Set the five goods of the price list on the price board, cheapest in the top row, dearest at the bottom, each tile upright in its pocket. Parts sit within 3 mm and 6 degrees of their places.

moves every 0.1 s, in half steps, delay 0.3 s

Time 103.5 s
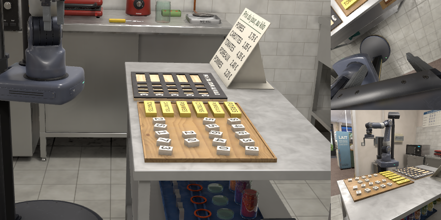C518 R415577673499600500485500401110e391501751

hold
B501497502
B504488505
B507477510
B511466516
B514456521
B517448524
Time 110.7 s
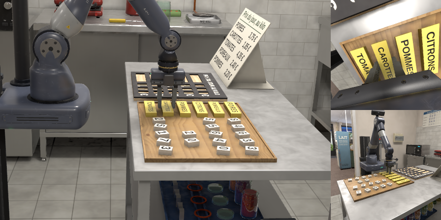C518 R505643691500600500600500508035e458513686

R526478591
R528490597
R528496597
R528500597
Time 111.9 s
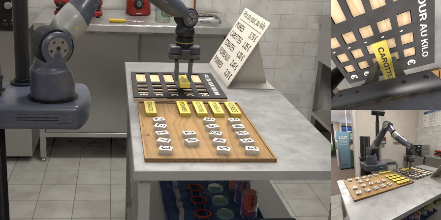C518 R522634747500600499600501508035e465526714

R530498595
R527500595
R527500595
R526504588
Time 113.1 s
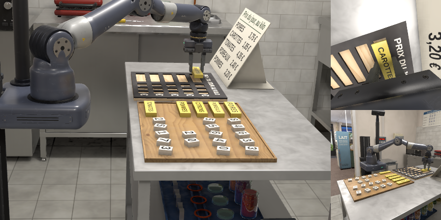C518 R536639794500600499600500508035e475562738

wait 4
R496502501
R496506501
R497510500
R498510497
R498508497
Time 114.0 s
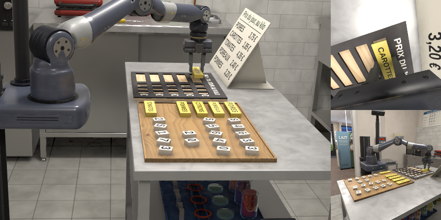C518 R536639794500600499600500508035e475563738

R499506498
R499508498
R499508498
R498508497
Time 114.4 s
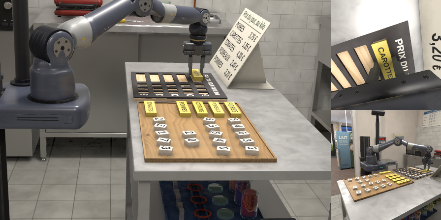C518 R536642794500600499600500508035e475564739

R496506498
R499502498
hold
hold
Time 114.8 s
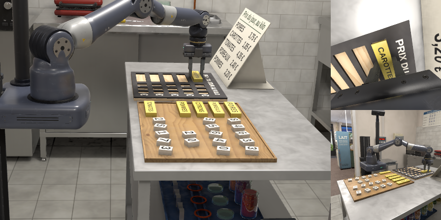C518 R536644794500600499600500508035e476564739

R498498497502500499511
hold
hold
hold
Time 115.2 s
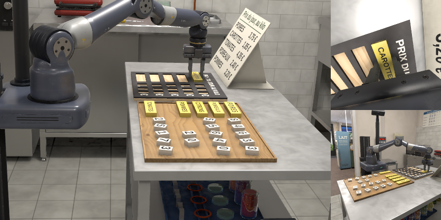C518 R536644794500600500600500508035e476564739

hold
R498486497
R498470494
R494462469
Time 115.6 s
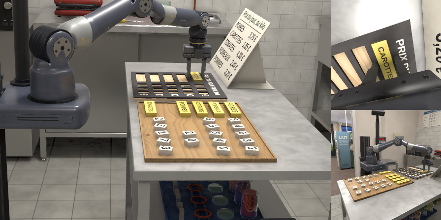C518 R536644794500600500600500508046e476564739

R488464441500498500500
R483470415500496500500
R479482400500494500500
R479490396
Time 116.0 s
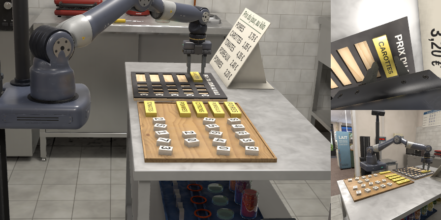C518 R535638788501600500600499508046e474553734

R479496396498496501500
R477498394498494501500
R479498393
R479496396500496500500
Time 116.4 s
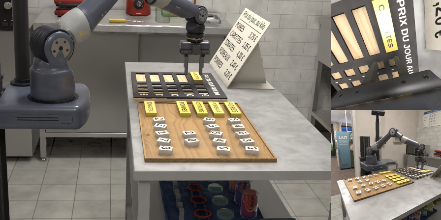C518 R531636766500600500599500512046e470536722

R479498396500494500500
R479498393498494501500
R479498393498496501500
R479498393499496498500
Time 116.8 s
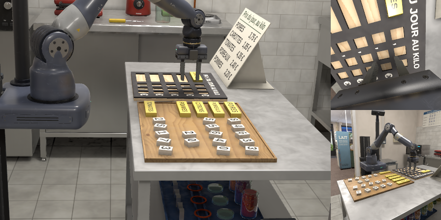C518 R526636741500600501599500516046e467526710

R479498396499494498500
R479498396
R479500393498496501500
R479500393498494501500
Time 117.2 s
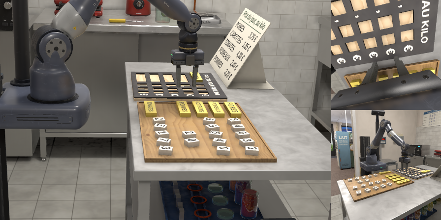C518 R522636721500600500598499520046e464519699

R479498396500494500500
R479498396500496500500
R479498393499496498500
R480500395497494500500
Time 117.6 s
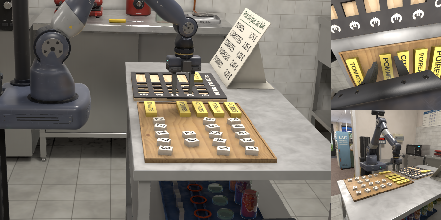C518 R516636695500600501597500524046e461515688

R479500393
R480500395498496501500
R480498397500494500500
R479498396499494498500
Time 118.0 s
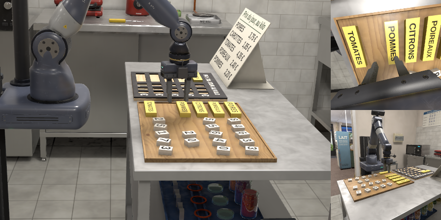C518 R512636675500600500596500527046e458512677

R479498393497496500500
R479500396498496501500
R480502397498496501500
R482506403497496500500
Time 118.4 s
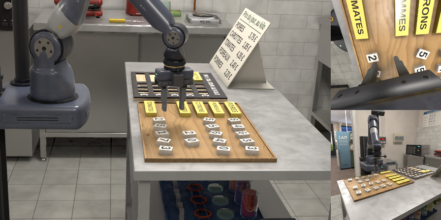C518 R508635652500600500595500530046e455512667

R483512415499496498500
R487518437500496500500
R492520463
R496514485
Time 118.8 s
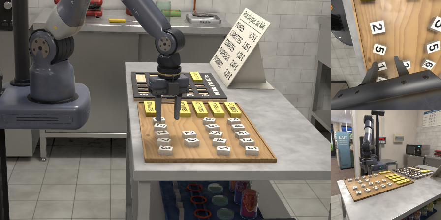C518 R503638630501600501594499534046e455514657

R499504496
hold
hold
hold
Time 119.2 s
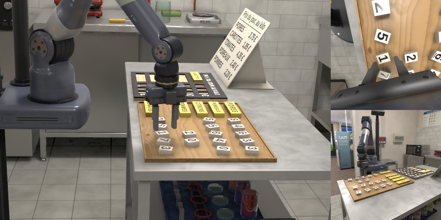C518 R503640627500600500594500534046e457516654

hold
R500500503
hold
R500500503
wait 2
R494502502
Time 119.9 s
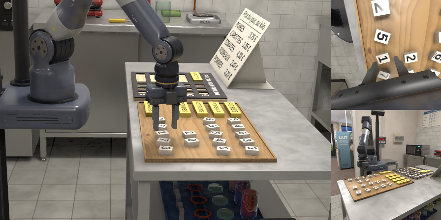C518 R503640627500600500594500534046e457516654

R488504504
R488506504
R491510502
R496518501
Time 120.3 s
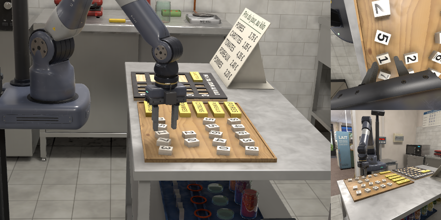C518 R502641628500600500594500534046e457516654

R497522500
R500516500
hold
hold
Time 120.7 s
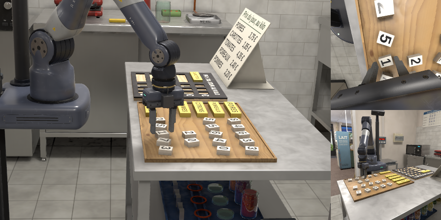C518 R501644628500600500594500534046e458517653

R498498501500500500480
hold
hold
hold
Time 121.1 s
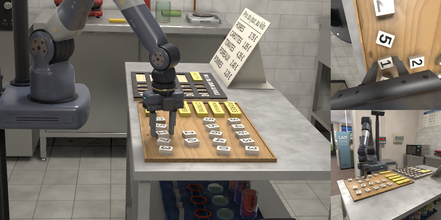C518 R501645628500600500594500534042e459518653

R499498498
R498486501
R500470507
R506458528
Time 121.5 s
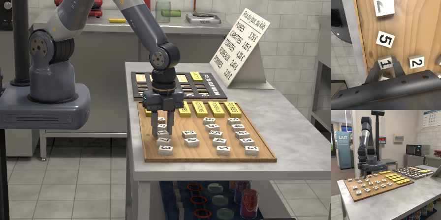C518 R501645628500600500594500534035e459518653

R513454553500502500500
R518466577500504500500
R523480593500506500500
R526490601500506500500
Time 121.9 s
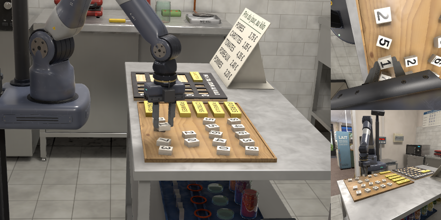C518 R502637634500600500594500534035e454513658

R526496601502506499500
R526500603503506500500
R526500601503506500500
R526500601502506499500
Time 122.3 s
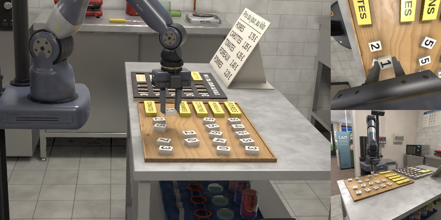C518 R509634658500600499596500529035e455511669

R527500602502506499500
R526500603502506499500
R526498603503506500500
R525498599501506502500
